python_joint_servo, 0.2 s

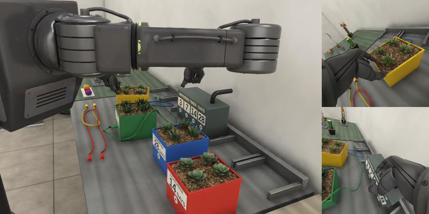R joints 89 57 -98 105 72 -42 55, 566 -168 1019, -5 35 -93, 99 14 0, 11, tips 14 23 90, 15 56 91, 5 36 62, -8 34 56, -18 33 51. L joints 81 49 -103 110 34 -62 112, 561 167 937, 14 -29 -95, -91 -42 -1, 23, tips 22 -23 105, 15 -80 107, 5 -37 58, -8 -34 52, -18 -33 47. Torso joints 772. Base. Camera -236 -554 1300, 79 48 -38, 52 -85 1
right.servo_j([1.552, 0.989, -1.702, 1.832, 1.260, -0.738, 0.959])
right.gripper.move(0.011)
right.move_thumb(0.014, 0.023, 0.090)
right.move_index(0.015, 0.056, 0.091)
right.move_middle(0.005, 0.036, 0.062)
right.move_ring(-0.008, 0.034, 0.056)
right.move_little(-0.018, 0.033, 0.051)
left.servo_j([1.410, 0.857, -1.797, 1.919, 0.587, -1.077, 1.957])
left.gripper.move(0.023)
left.move_thumb(0.022, -0.023, 0.105)
left.move_index(0.015, -0.080, 0.107)
left.move_middle(0.005, -0.037, 0.058)
left.move_ring(-0.008, -0.034, 0.052)
left.move_little(-0.018, -0.033, 0.047)
torso.move(0.772)
base.move(0.000, 0.000, 0.000)

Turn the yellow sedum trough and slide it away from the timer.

right.servo_j([1.553, 0.991, -1.702, 1.836, 1.258, -0.740, 0.963])
right.move_thumb(0.014, 0.022, 0.090)
right.move_index(0.014, 0.057, 0.092)
right.move_ring(-0.008, 0.033, 0.056)
left.servo_j([1.368, 0.870, -1.782, 2.017, 0.527, -1.225, 2.126])
left.gripper.move(0.050)
left.move_thumb(0.013, 0.003, 0.105)
left.move_index(0.012, -0.082, 0.106)
left.move_middle(0.005, -0.037, 0.060)
left.move_ring(-0.008, -0.034, 0.053)
